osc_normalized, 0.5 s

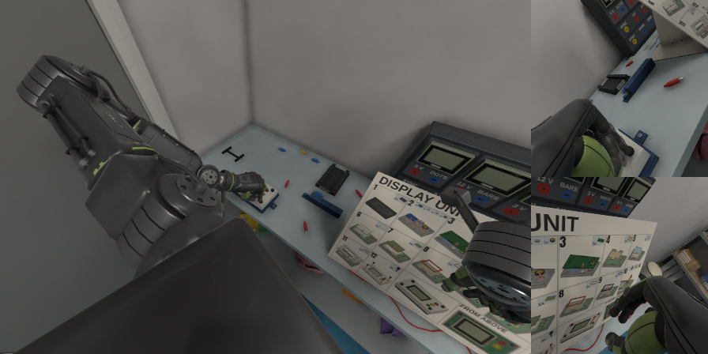R 403 -101 203, 0 0 -100, 76 -65 0, 19, tips 15 30 124, 24 64 125, 6 64 125, -10 41 66, -22 39 59. L 270 370 63, 24 -7 -97, -93 27 -25, 0, tips 21 -43 81, 18 -44 123, 6 -44 74, -10 -40 66, -23 -39 59. Base. Head 53 49. Camera 67 65 597, 39 53 -75, 80 -60 0

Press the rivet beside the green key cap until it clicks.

[-0.002, -0.001, 0.001, 0.000, 0.000, 0.000, 0.62, 0.000, 0.000, 0.000, 0.000, 0.000, 0.000, 0.000, 0.000, 0.000, 0.000, 0.000, 0.000, 0.000, 0.000, 0.000, -0.010, 0.003, -0.042, 0.000, 0.000, 0.000, 1.00, 0.000, 0.000, 0.000, 0.004, -0.011, 0.005, 0.000, 0.000, 0.000, 0.000, 0.000, 0.000, 0.000, 0.000, 0.000, 0.000, 0.000, 0.000, 0.000, 0.000]
